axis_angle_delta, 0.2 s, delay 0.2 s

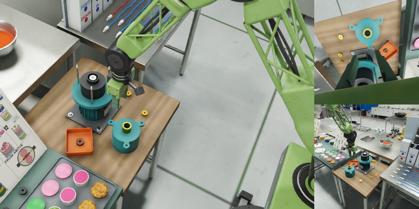R 778 47 216, 0 0 -100, -5 100 0, 46. Base. Camera 417 723 1190, 19 -59 -78, -88 -45 12

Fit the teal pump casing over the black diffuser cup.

position: -4.1 1.3 -6.4; rotation: 0.05 0.18 0.98 1.3
base: 0.0 0.0 0.0
